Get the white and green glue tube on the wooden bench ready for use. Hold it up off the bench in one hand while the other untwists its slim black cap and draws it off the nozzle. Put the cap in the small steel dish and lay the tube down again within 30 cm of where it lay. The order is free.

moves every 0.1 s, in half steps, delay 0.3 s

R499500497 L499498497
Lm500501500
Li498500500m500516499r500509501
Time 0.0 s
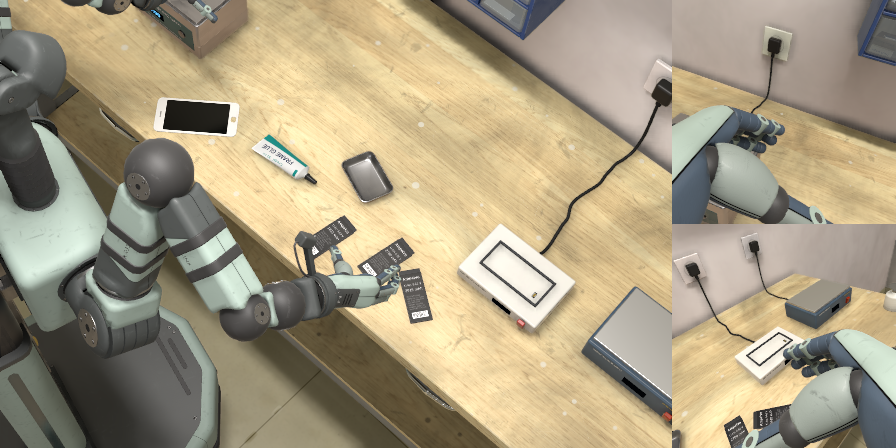C562 R520882436516558580595512472081t513490603i518589604m503590605r489590602e448815434 L456879558582556489495486401081t513510603i518411604m503411605r489410602e359842562

Li496500500m500537488r500536496
Li496500500m501547468r502553473
Li497500500m502535463r502543457
Lm501515474r502520463
Lm501504489r501504481
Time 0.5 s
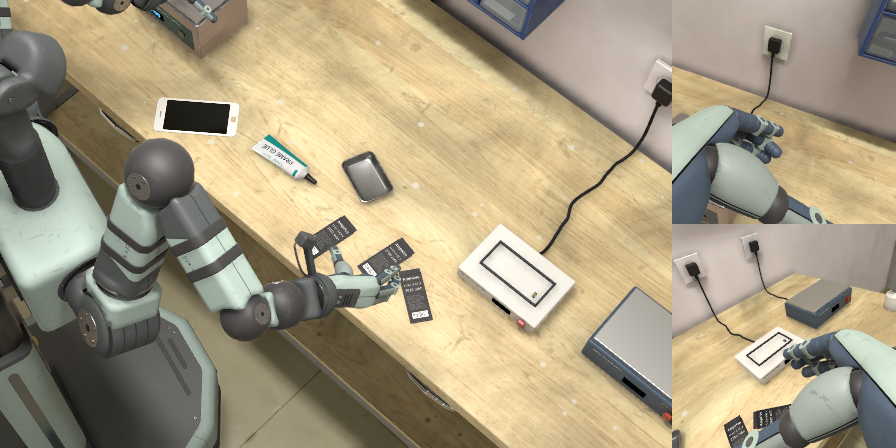C562 R520882436516558580595512472081t513490603i518589604m503590605r489590602e448815434 L456879558582556489495486401068t513510603i514411604m504448592r489447596e359842562

Lm500501495
Lm500500496r500500496
Rm500499500 Lr500499497
Ri498500500m500484499r500491501
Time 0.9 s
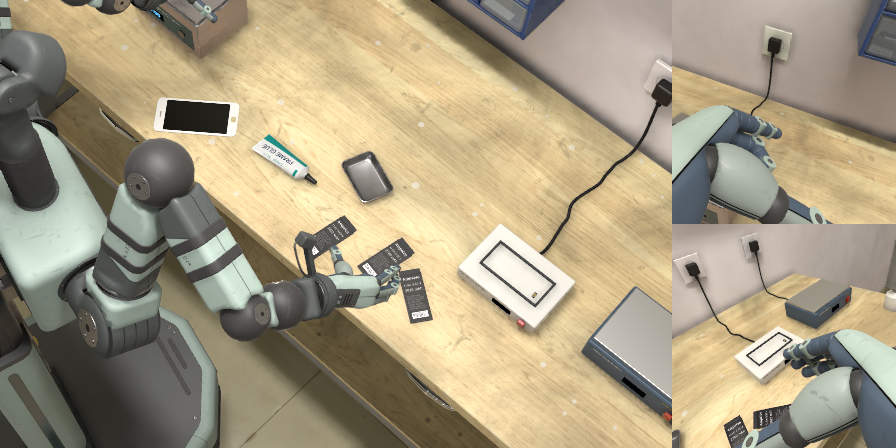C562 R520882436516558580595512472081t513490603i518589604m503590605r489590602e448815434 L456879558582556489495486401060t513511603i513411604m505464565r492467559e359842562

Ri496500500m500463488r500464495
Ri496500500m501453468r502447473
Ri497500500m502465463r502457456
Rm501485473r502481464
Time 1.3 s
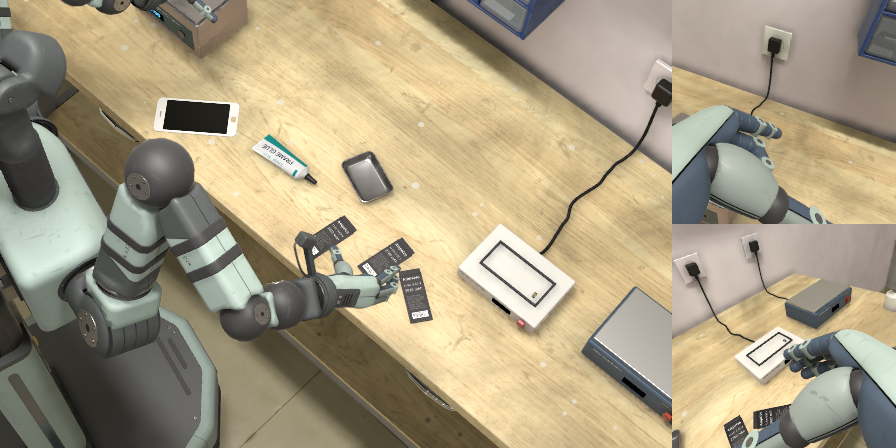C562 R520882436516558580595512472073t513490603i515589604m503561599r489565601e448815434 L456879558582556489495486401061t513511603i513411604m505463563r492466556e359842562

Rr501496482
Rm500499495r500499494
Rm500500496r500500495
L503508491502504505500t500496501i500503501
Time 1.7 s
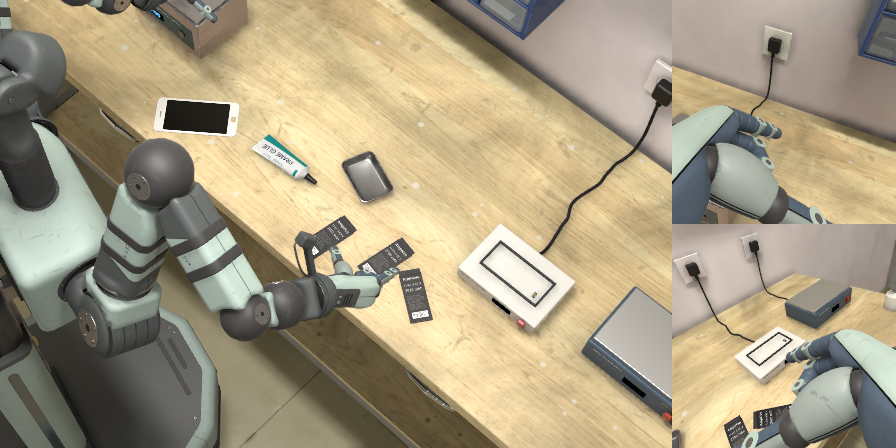C562 R520882436516558580595512472061t513489603i513589604m505537566r492533560e448815434 L456879558582556489495486401061t513511603i513411604m505463563r492466556e359842562

Rr500501498 L511520481508508513500t500493501i500507501
L525540465517516525500t500491499i500509498
L542560447523524538500t500490494i500510493
R501500498 L551576435525532547500t500490489i500509489
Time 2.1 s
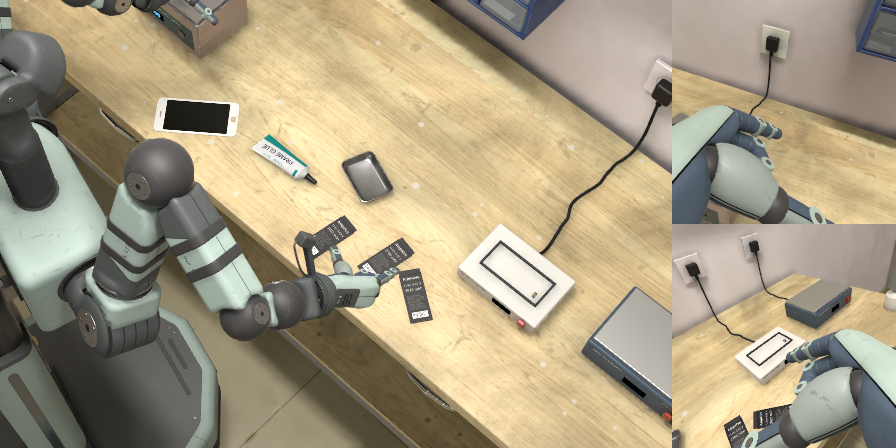C562 R520882436516558580595512472061t513489603i513589604m505537562r491533556e448815434 L457882556578562488492490401052t513505604i513417605m505463563r492466556e361840561

L553582430527536550500t500491488i500505493
L553582430525540549500t500496494i500504494e626488456
L550582431523542549500t500498498i500501500e624504451
L550584433521542548500t500493500i501508498m500500498r500500498e618516449
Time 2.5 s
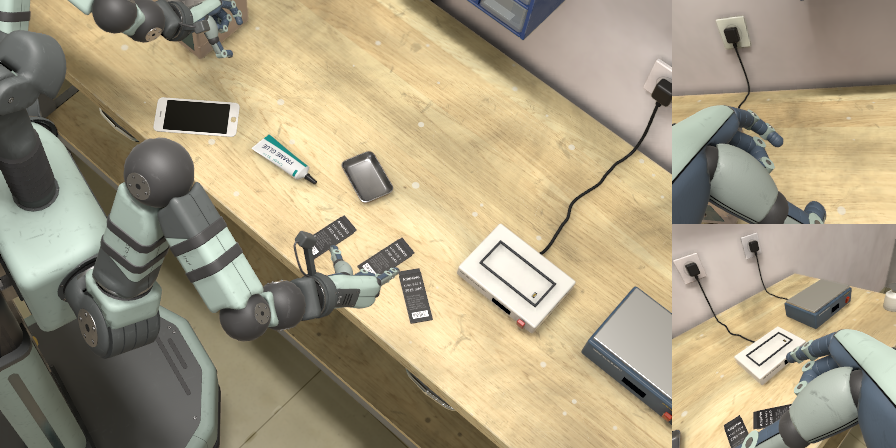C562 R520882436516558580595512472061t513489603i513589604m505537562r491534556e448815434 L466897544552585487473501404035t513494595i513428595m505463563r492466556e384831553

L547584434518540545500t500499499i500501498m500500499r500500499e610528448
L539580446513534534500t500496499i500503499
L524574464509524522500t500491498i500507498m500500498r500500498
L511558481505512510500t499502499i499498499m500500501r500500501
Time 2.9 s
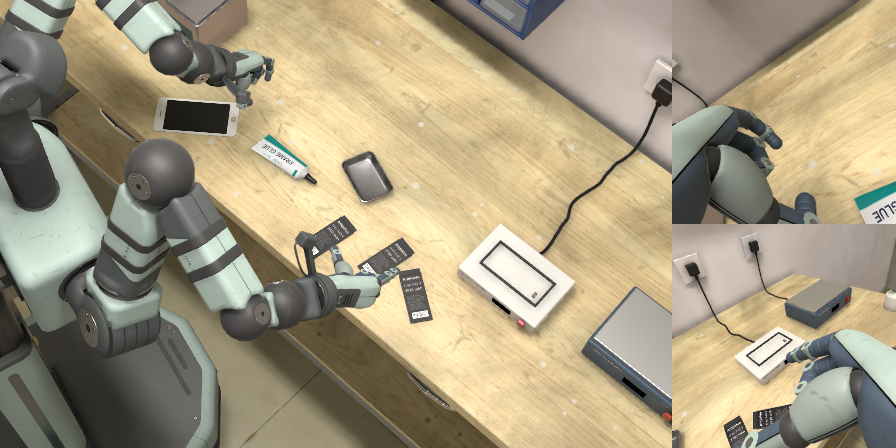C562 R520882436516558580595512472061t513489603i513589604m505537562r491534556e448815434 L478919528510599492441499419028t513489592i513433593m505463562r492466555e410834542

L503540492r500500501
L498520499
L496506501498500499500
Lt500501500
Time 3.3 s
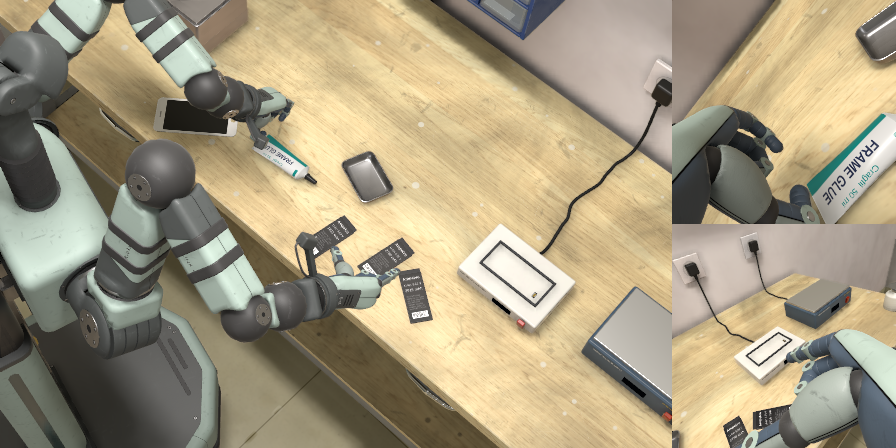C562 R520882436516558580595512472061t513489603i513589604m505537562r491534556e448815434 L480931525501600495435497424029t512489591i513432592m505463562r492466555e421840537

hold
hold
hold
hold
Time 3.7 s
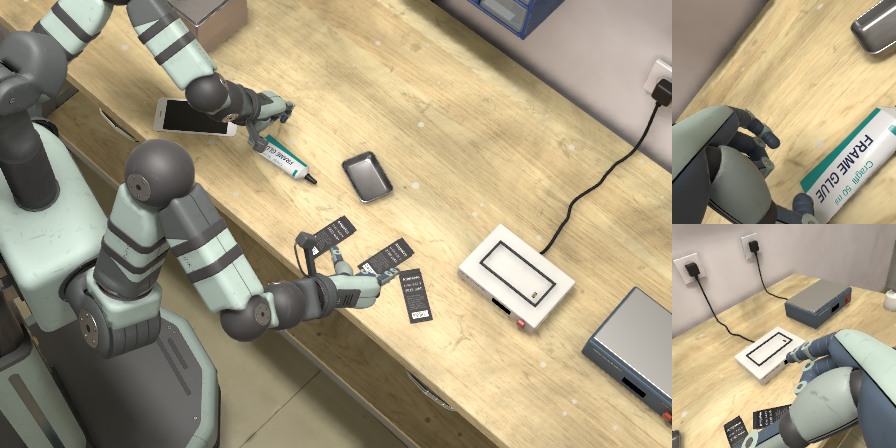C562 R520882436516558580595512472061t513489603i513589604m505537562r491534556e448815434 L480931525501600494434496425031t512491591i513430592m505463563r492466555e422841537

L497496501
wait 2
L498500499
L505504493499500502500
L512508485497500503500
L524516475494500506500
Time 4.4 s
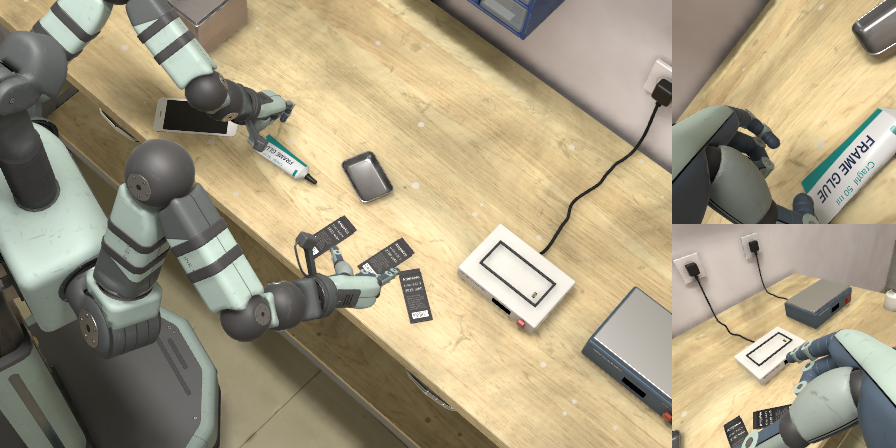C562 R520882436516558580595512472061t513489603i513589604m505537562r491534556e448815434 L480931525501600494435496424031t512491591i513430592m505463563r492466555e421841537

L531522467490500509500
L531520467490500509500
L525516471494500506500
L515508482495500502500
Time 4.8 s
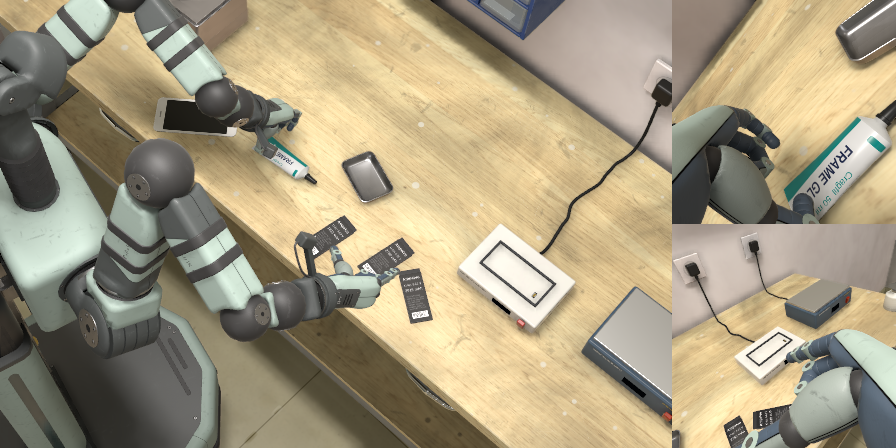C562 R520882436516558580595512472061t513489603i513589604m505537562r491534556e448815434 L486935519496599488435488425031t512491591i513430592m505463563r492466555e426844534

L505502493497500501500
hold
hold
hold
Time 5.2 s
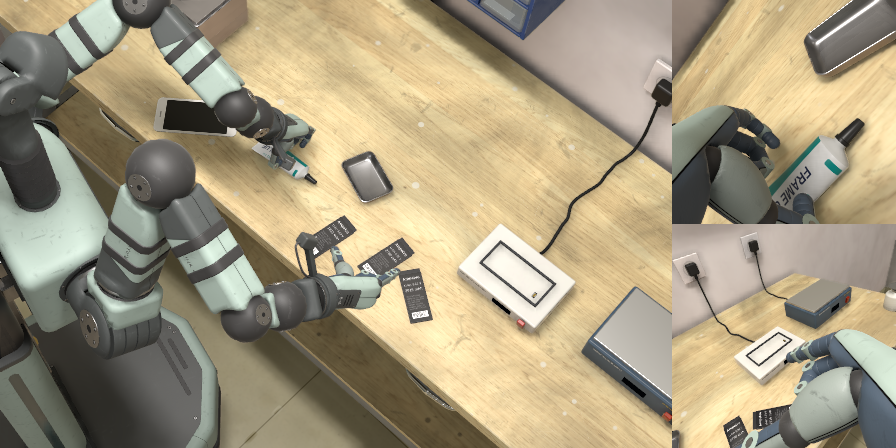C562 R520882436516558580595512472061t513489603i513589604m505537562r491534556e448815434 L489936515493599486436485425031t512491591i513430592m505463563r492466555e430847531

L496508499
L496516499
L495526496
L495530496
L495524496
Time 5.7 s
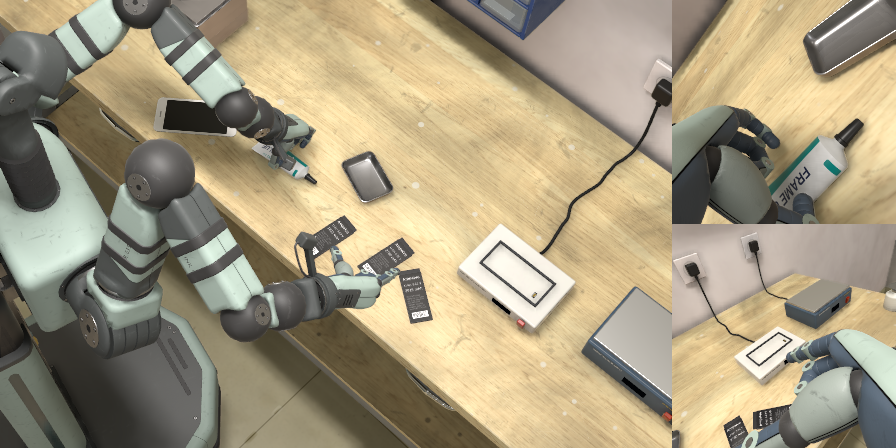C562 R520882436516558580595512472061t513489603i513589604m505537562r491534556e448815434 L489938515493599486436485425031t512491591i513430592m505463563r492466555e431848531

L496516499
L496508499
Li500500501
L496506499499500502500t500497500i500503501
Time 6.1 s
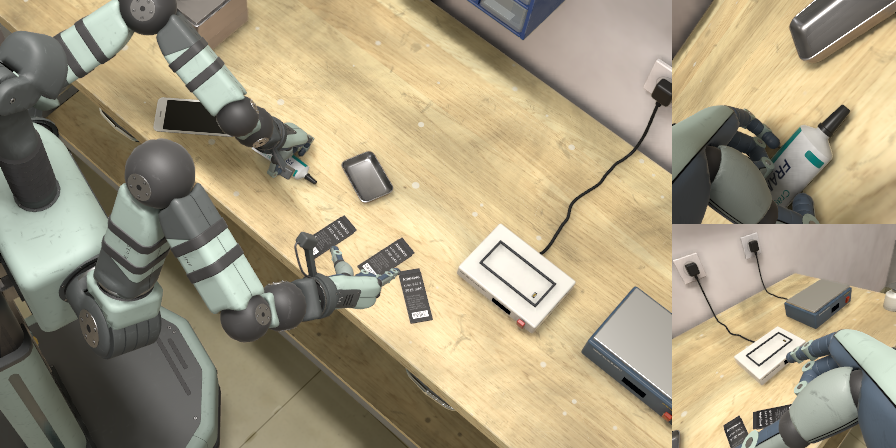C562 R520882436516558580595512472061t513489603i513589604m505537562r491534556e448815434 L488943515493599486436485425031t512491591i513431591m505463562r492466555e432851530

Lt501496499i501505501
hold
Lt500502500i500505501
Li500505500
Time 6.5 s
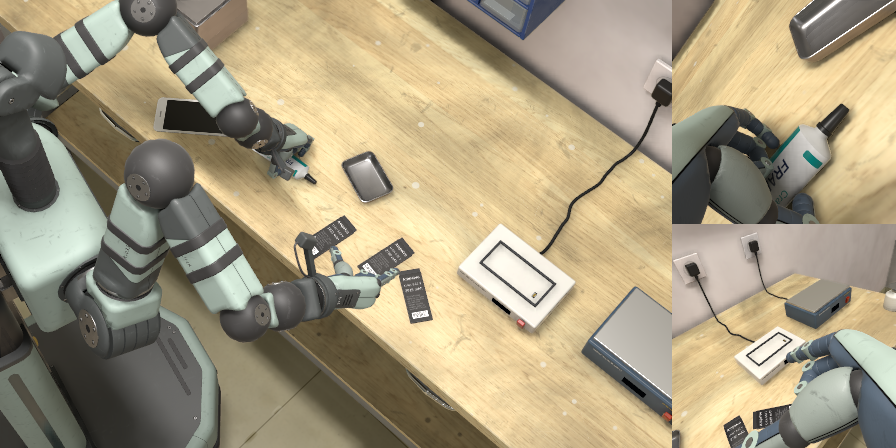C562 R520882436516558580595512472061t513489603i513589604m505537562r491534556e448815434 L489943515494599486436486425028t513489591i513433591m505464562r492466555e432851530

Li500505500
Li501505500
Lt500499500i500501500
Lt500496500i500503499m501500500r500500499
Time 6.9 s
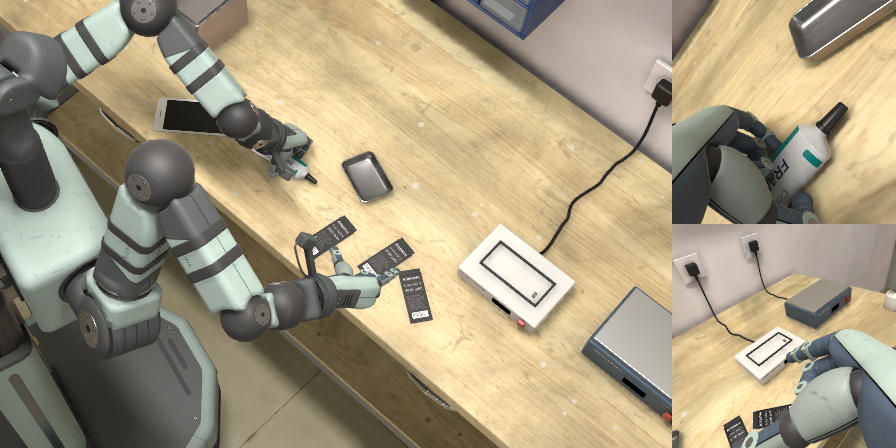C562 R520882436516558580595512472061t513489603i513589604m505537562r491534556e448815434 L488943515493599486436485425027t513491591i514439591m505464561r492466555e432851530

Lt501492499i501506498m500500498r500500497
Lt500490498i501508497m500500497
hold
Lt500490498i501510498m500500497r500500498
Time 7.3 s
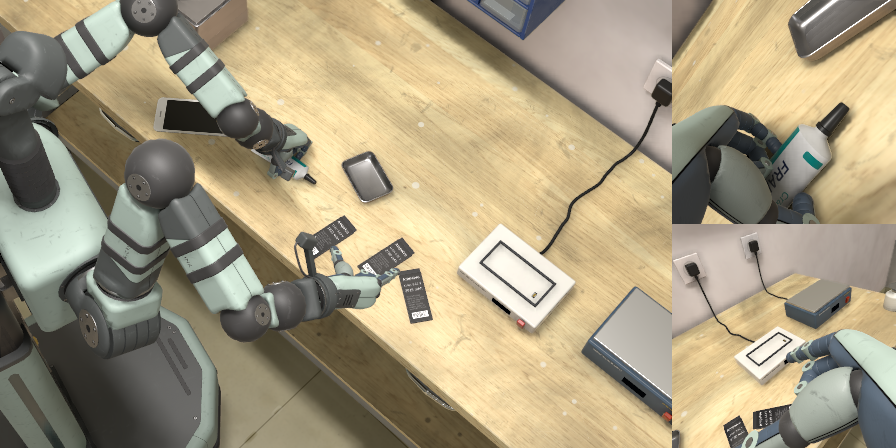C562 R520882436516558580595512472061t513489603i513589604m505537562r491534556e448815434 L488944515493599486436485425024t513489591i514441590m505463560r492466554e432851530

Lr500500498
Lm500500497r500500498
Lr500500498
hold
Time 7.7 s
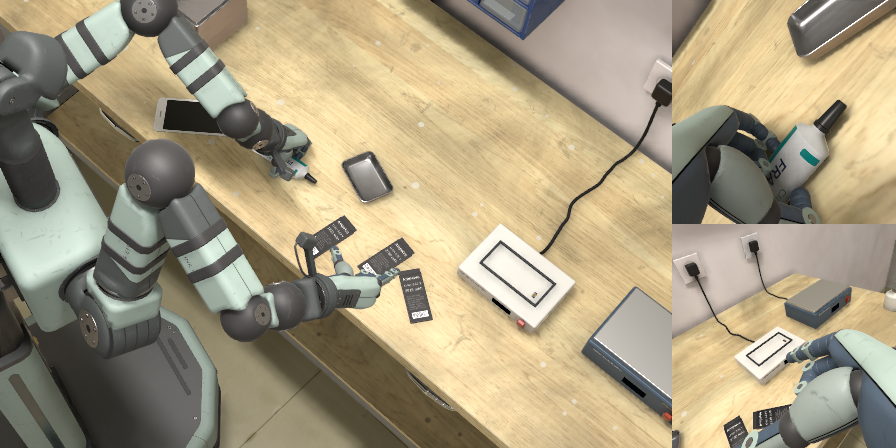C562 R520882436516558580595512472061t513489603i513589604m505537562r491534556e448815434 L488944515493599486436485425020t513485591i514441590m505463557r492466552e433851530

L496496499m500499498r500499498
L496486499
L498470499i502511496r500499498e492490504
L498452499e488480504
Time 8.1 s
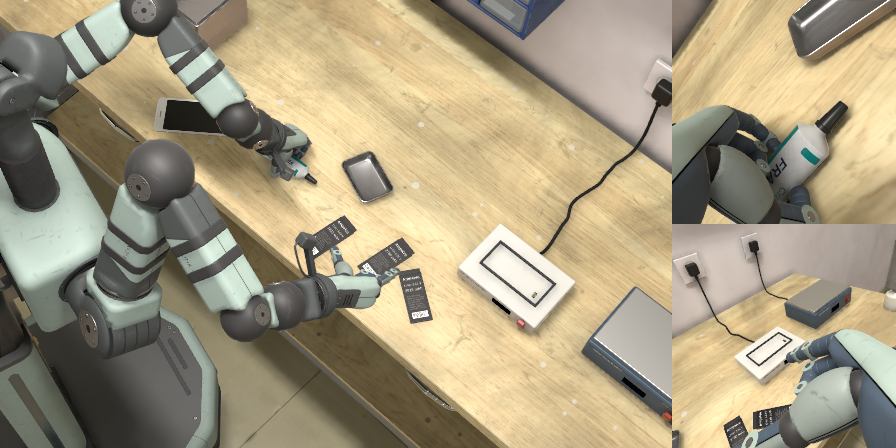C562 R520882436516558580595512472061t513489603i513589604m505537562r491534556e448815434 L488944515493599486436485425019t513484591i514441591m505463555r492466550e432851530

L497452501
L497464501
L497480501r500499499
L500490500
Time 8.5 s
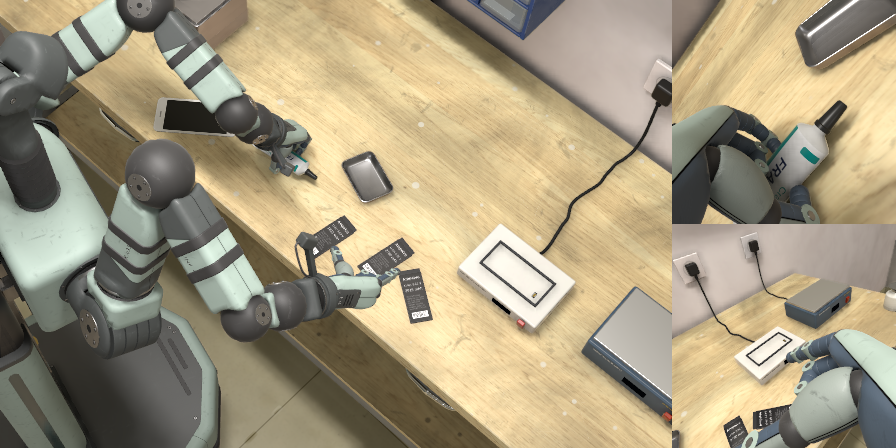C562 R520882436516558580595512472061t513489603i513589604m505537562r491534556e448815434 L488935514493599486436485425020t513484591i514441591m505462553r492465547e430846531

hold
hold
hold
R495488509503496503500t500503501i500497501 L498480493499496496500
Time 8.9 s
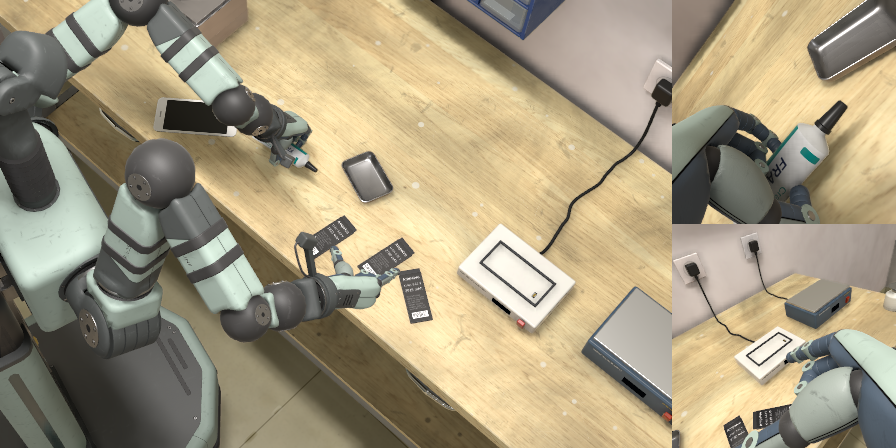C562 R520882436516558580595512472061t513489603i513589604m505537562r491534556e448815434 L488933514493599486436485425020t513484591i514441591m505462553r492464546e429845530

R493478519506492508500t500507501i500494501 L499458485500492489500
R489462532508486513500t500509499i500491498 L501428473499486480500
R486452544510480520500t500510494i500490493e480492484 L503404463497480471500
R485448554513476524500t500510489i500490489e484488469 L503392456495478466500e467442463
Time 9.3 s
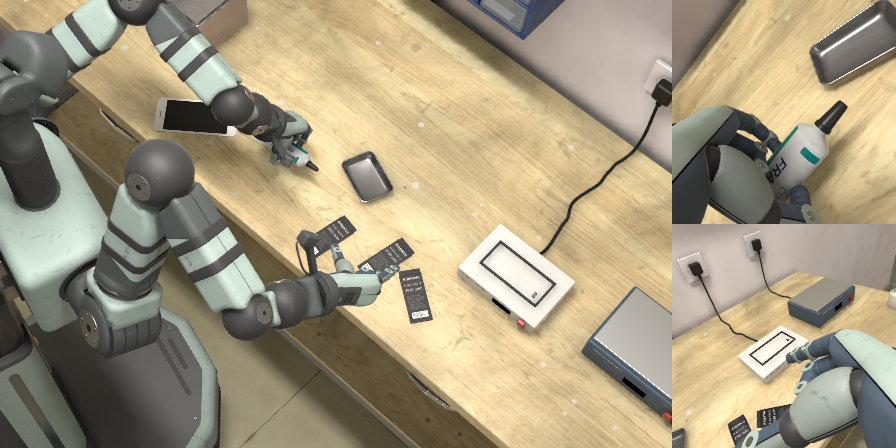C562 R520880438512556582595516475056t513492604i513586605m505537562r491534556e447814434 L489929513497599486437487423020t513484591i514441591m505462553r492464546e428843530

R485448558514474526500t500510488i500491489e498490463 L504390453494478464500e461440454
R486454563515472529500t500510491i500491493e512492455 L506390447490476462500e458438445
R486462567514472531500t501511496i501491497e525494449 L507394445489476460500e460446441
R484470573514470533500t501511498i501490499e537500445 L508398443486476457500e466460447
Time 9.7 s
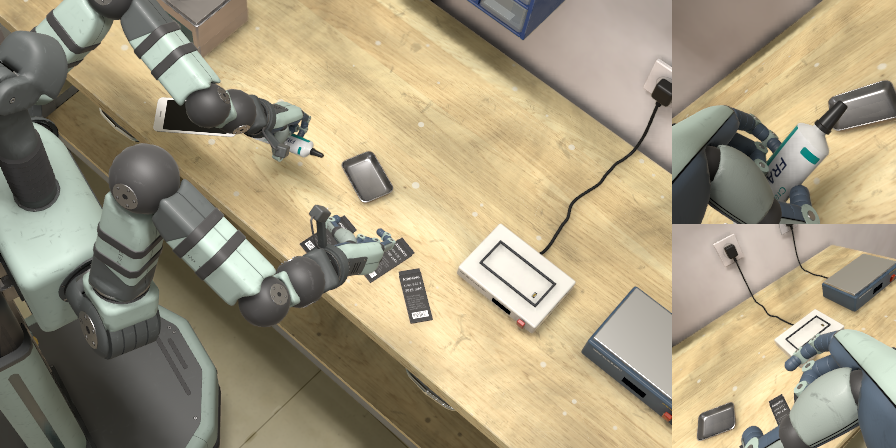C562 R516869450488549586594534494035t513506595i513571594m505537562r491534556e444812428 L491906504524596484449499414020t513484591i514441591m505462553r492464546e420830522

R482480574514472533500t500504500i500495500e544506443 L507404445485478454500
R479490569510478525500t500501500i500496500e538508460 L506422453486482461500
R475498563507484515500 L504446465489488473500
R472504554504492508500t500501500i500498500 L500470483493494485500
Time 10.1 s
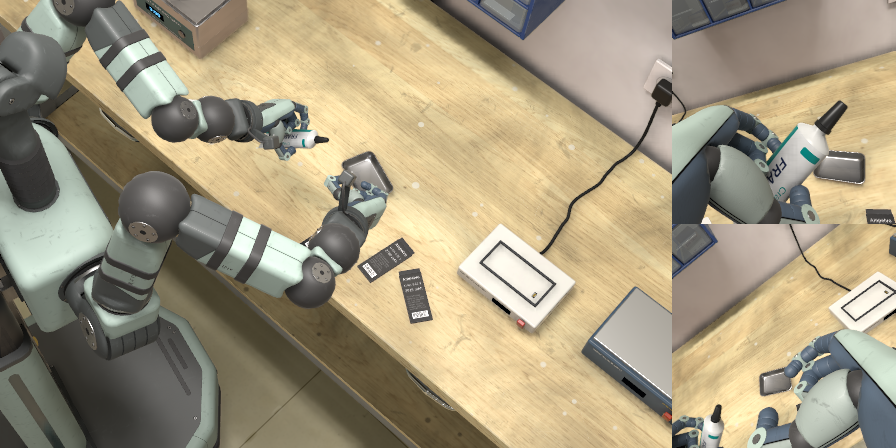C562 R512862465458533585581556518018t514518591i514560591m505537562r491534556e450812417 L494883491557581483465504406020t513484591i514441591m505462553r492464546e412821510

R474508542501498503500t500503500 L497488497498498493500
R482506527t500504498i501495498r500500499
R490504511t500501500i500499500r501500500
Rt500501500i500499500r501500500 L499500497
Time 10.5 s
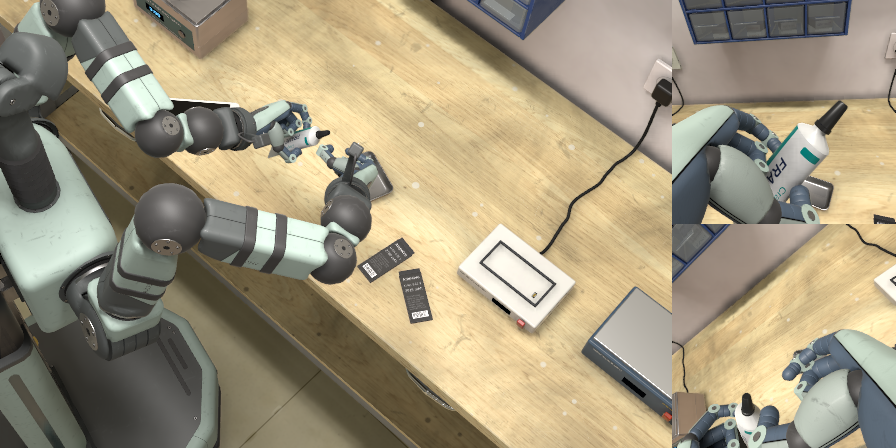C562 R507863478449526582575561526016t514519591i514558592m505537562r491534556e452812418 L496875486569571483472504404020t513484591i514441591m505462553r492464546e411819505

Ri500502501r500500501
R497498501r499500500
Rt501500500
hold
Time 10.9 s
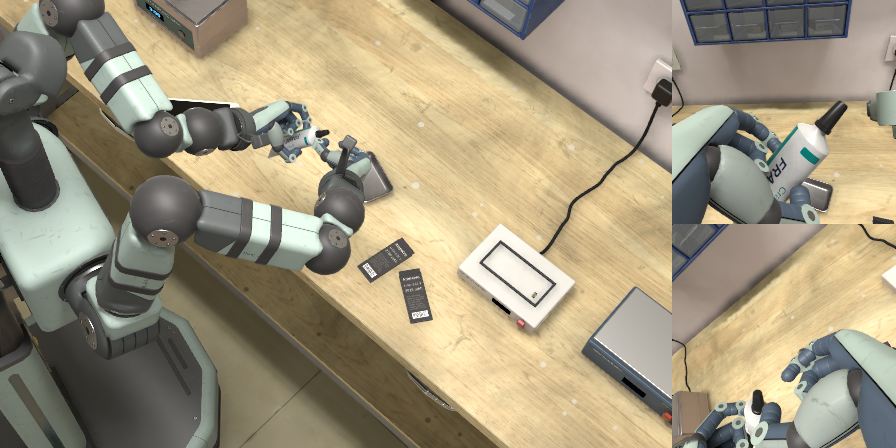C562 R506863478450526582575561526014t514521590i514557591m505537562r492534555e451812419 L496875486568571483472504404020t513484591i514441591m505462553r492464546e411819505

hold
R496498501 L496498501
R494498500
hold
hold
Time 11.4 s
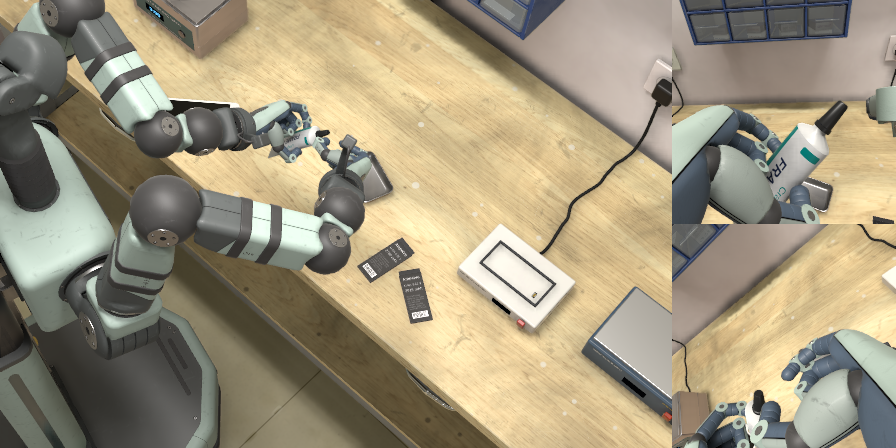C562 R506863479450526582575561526014t514521590i515558592m505537562r491534555e451812419 L496875486568571483472504404020t513484591i514441591m505462553r492464546e411819505

hold
R494502504t500503500i500497500
R490504509501500498500i500497499 L496500501
R486508514501502496500t500508498i501493497m501500498r500500498
R484510520t500501500i500498500m500500501r501500500
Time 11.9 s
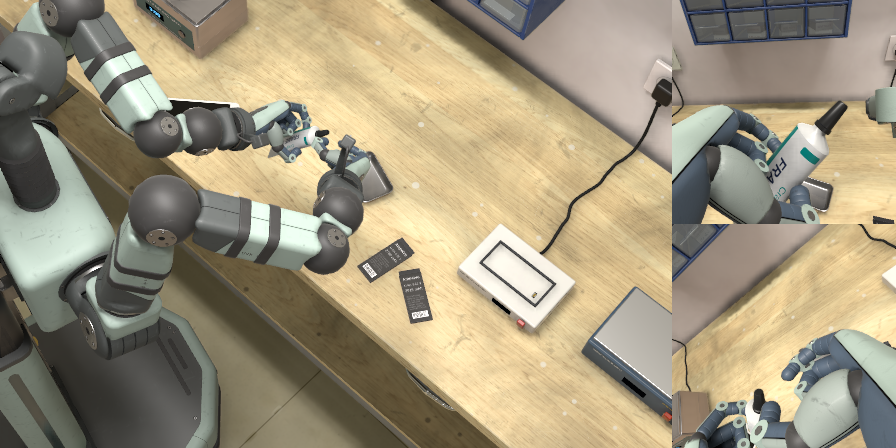C562 R506863479450526582575561526014t514521590i515558592m505537562r491534555e451812419 L496875486568571483472504404020t513484591i514441591m505462553r492464546e411819505

R484508520t500502499i500497499m500500501
R488506515t501507497i501492497m500500498r500501498 L497498501
R493502508t500498501i500501501m500500501r500500501
Rt500497501m500500501
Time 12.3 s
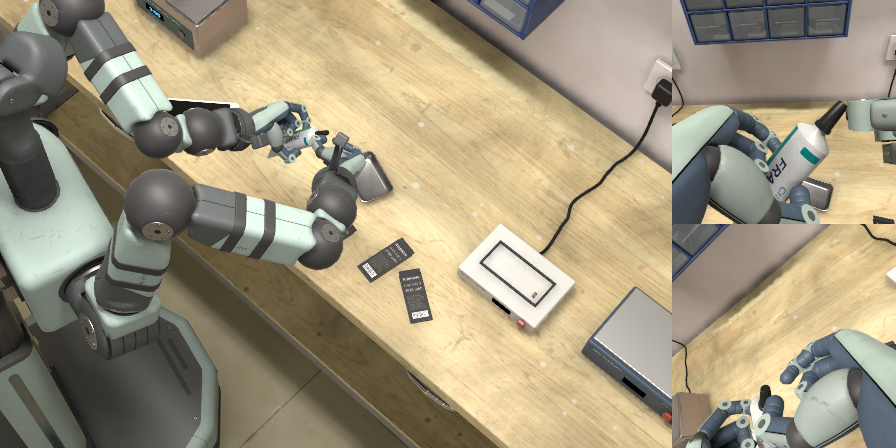C562 R503865482451526583576560526007t514526590i515553591m505537562r492534555e449812422 L495876486568571483472504404020t513484591i514441591m505462553r492464546e411819505

Rt500495502
Rt500500501i500499501
Rt500504500i500495500
hold
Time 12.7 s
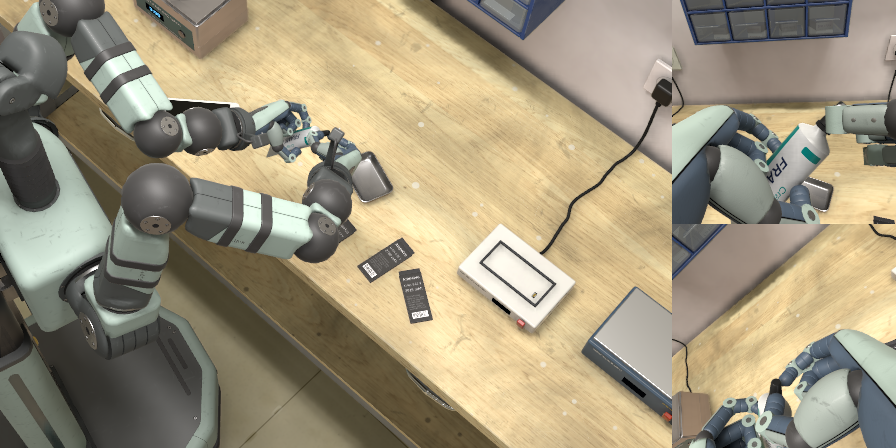C562 R503866483451526583576560526007t515525590i515553591m505537562r492534556e448812423 L496876486568571483472504404020t513484591i514441591m505462553r492464546e411819505

Rt500504500i501495500
Ri501495500
Rt500497500i500497500
Rt501504497i501495497m500500499r500500499
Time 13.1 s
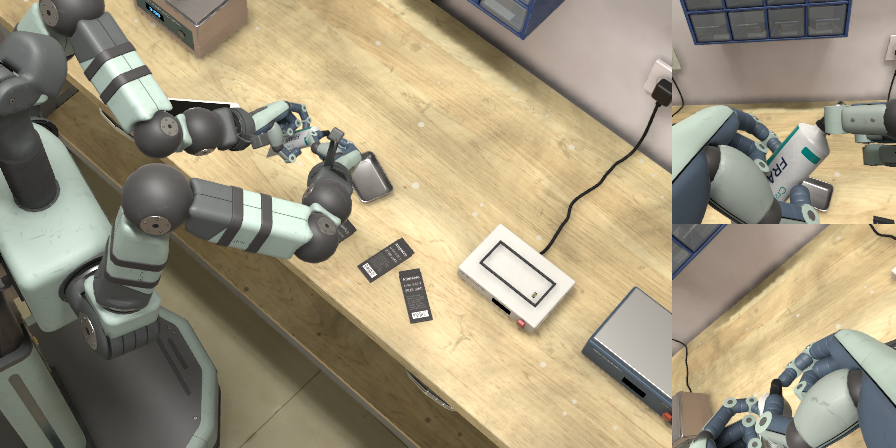C562 R503866483451526583576560526002t515528590i515549592m505537562r492534556e448812423 L495876486568571483472504404020t513484591i514441591m505462553r492464546e411819505

Rt501511493i502491493m500500497r500500497
Rt502516491i503488491
Rm500500497r500500497
Rt502517491i502486490m500500497r500500498
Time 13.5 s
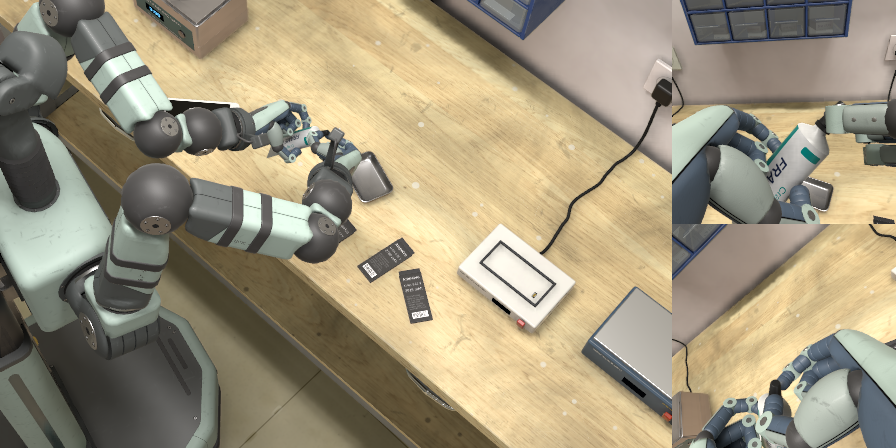C562 R502866483451526583576560526002t515528590i517547592m505537561r492534555e448812423 L496875486568571483472504404020t513484591i514441591m505462553r492464546e411819505

Rr500500498
Rm500500497r500500498
R497500503503500499500r500500498 L497498501498500499500
R497500503507494498500 L497496501493508502500
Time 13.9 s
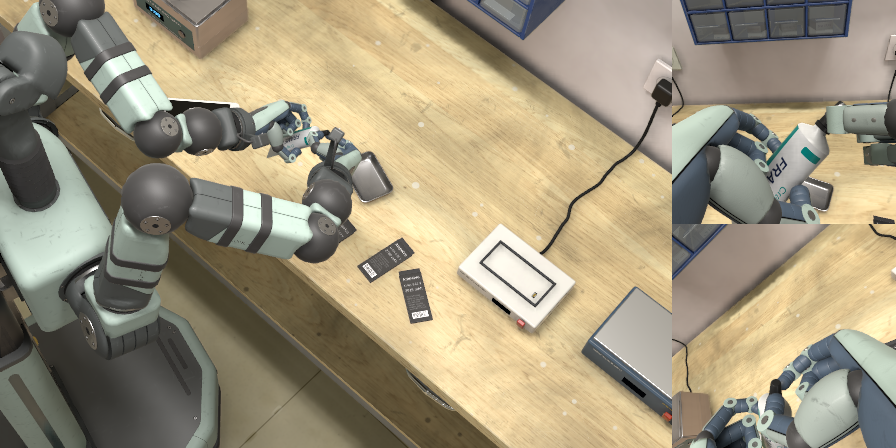C562 R503866483451526583576560526001t514528590i515547592m505537557r492534552e448812423 L495876486568571483472504404020t513484591i514441591m505462553r492464546e411819505

R497500501512486496500m500500498r500500498 L497496501485518505500
R497502503520476492500e556516463 L497496503473530510500
R496502505527466489500e578528437 L499496504464540512500
R499502504534462489500i503486492m500501499r500501499e592544421 L501498504459546513500
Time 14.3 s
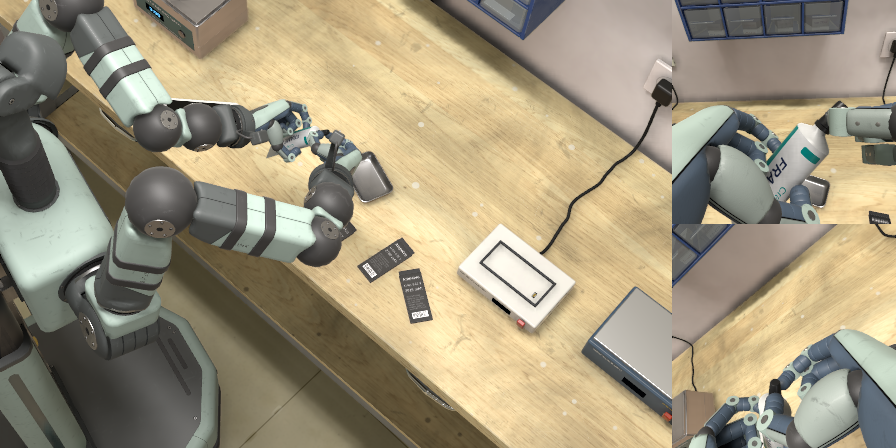C562 R502866483447523582575557533001t515528591i516547591m505537555r492534549e452813421 L495876486565571474465498406020t513484591i514441591m505462553r492464546e410819511

R499500502536460488500e596560422 L501496504457548514500
R497500501536458488500t499518488i502488494m500501499e595574432 L501496504456550516500
R495500502534460487500e590586445 L501496504457550514500
R495500502534460487500r499501499e584598460 L501496504457550514500
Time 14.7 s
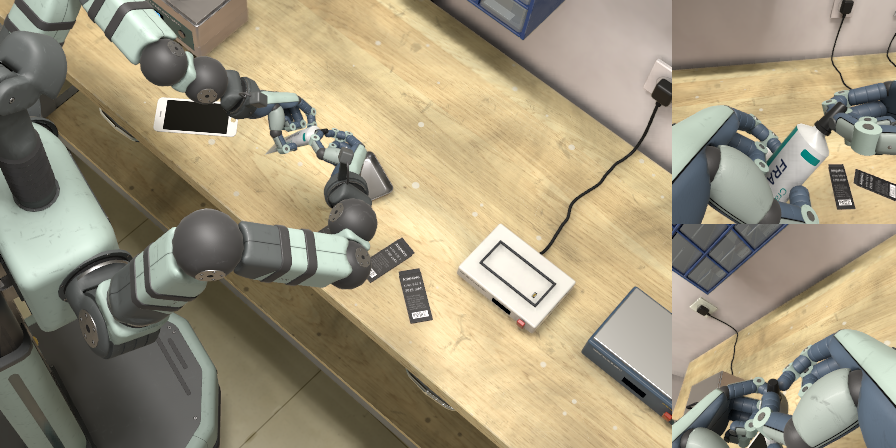C562 R502865484425508566564536568002t517527592i516545590m505538553r492535548e470822406 L495876485538561431437463432020t512484592i514441591m505462553r492464546e406828538

R495500502534458487500e580608480 L501498504455550514500
R495500502534460487500e573612497 L501498503457550514500
R494500504534462487500e566614517 L501500503459548515500
R495500502529466489500e551608531 L498500499464542512500
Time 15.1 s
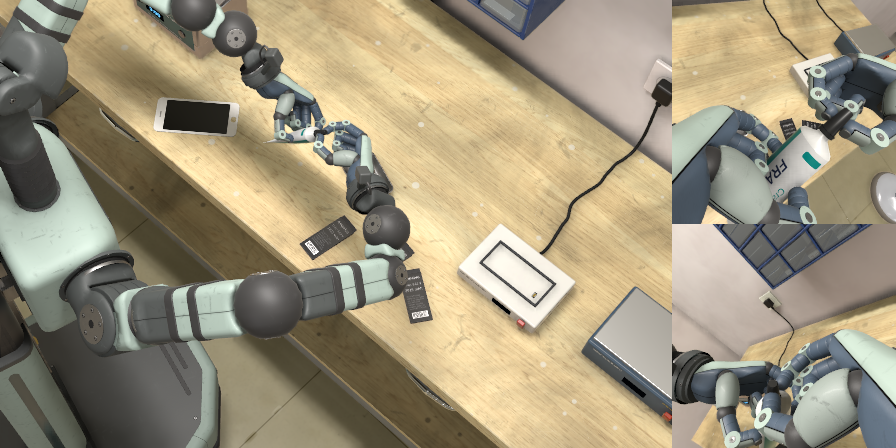C562 R502865483411502545545513588002t516527592i517546591m505538553r491535547e488842396 L494875484506539408425441470019t511484591i514441591m505462553r492464546e408844552

R495502502524472492500 L498498499469534510500
R490500503522474493500 L497498497473532511500i502510496
R488500504518474492500 L496500499475530510500
R492502506515480493500 L498500499478524507500
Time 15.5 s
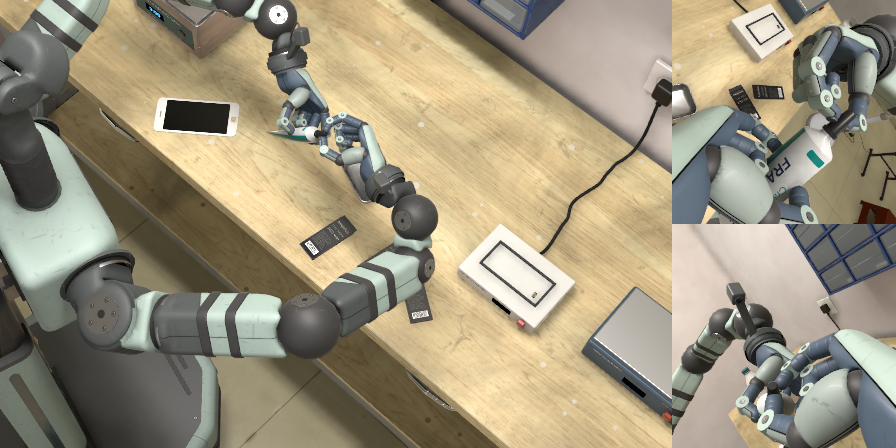C562 R502864483402503520520486597001t514528591i517546592m505538553r491536547e499864401 L493875484471509405429431515020t513484592i514441591m505462553r492464546e416856554

R494504506514482497500 L498498499481522506500
R492502504514482497500 L497498497481522506500
R492500499515482495500t502512493i501491495 L497498497481522506500
R489500500515480495500t500503499i500498499 L497498497481522506500
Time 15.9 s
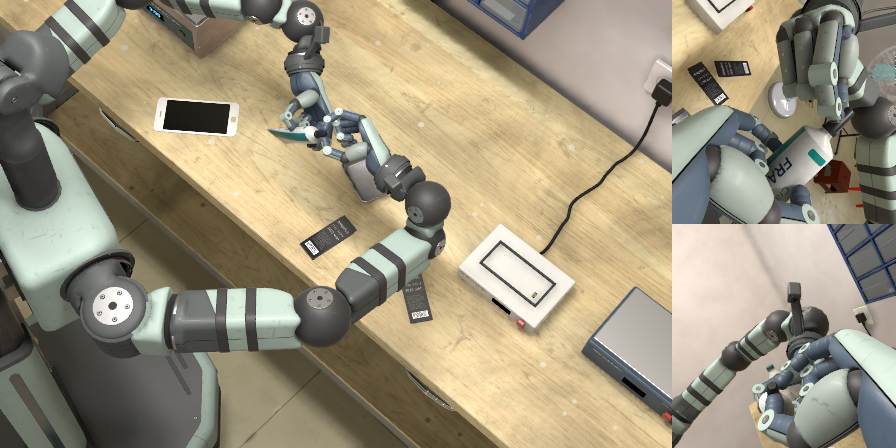C562 R502864483400506508506474596001t514528591i517546592m505538553r491536547e502882413 L493874484455493411438431537020t513484592i514441591m505462553r492464546e424863550

R491500501512482496500t500499500i499500500 L496498499483518505500
R491500501507488498500i499501500 L496500501490510503500
R491498501500496500500t500497500
R493498502496504501500t500497500i500502500 L496498501505494498500
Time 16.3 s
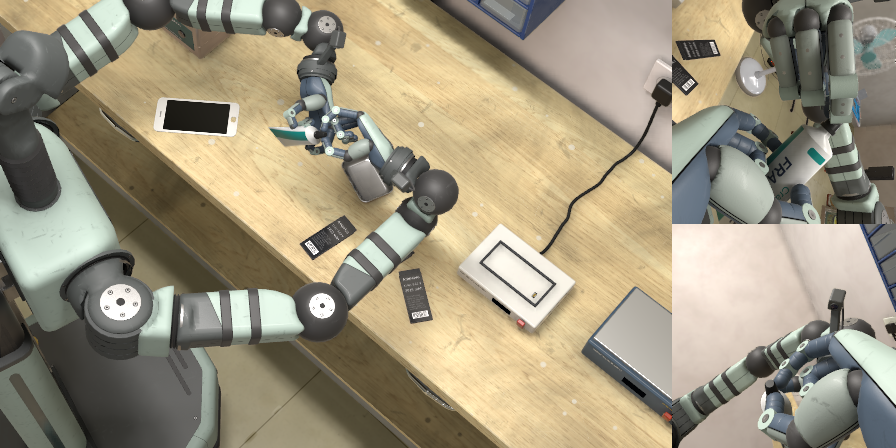C562 R502865482401509495492463593001t514529591i516546592m505538553r491536547e501892419 L493874484442478422449435556020t513484592i515441591m505462553r492464546e430869545

R495498502493510502500t500495500i500505500 L496496499510488495500
R496500501488514504500t500495500i499509499m500499504r500499503 L496496501515484495500
R496500501485516505500t500498500i498508499m500500505r500499504 L496498501517480495500
R496500501485516505500i498504500m500500505r500500505 L496498501517478493500
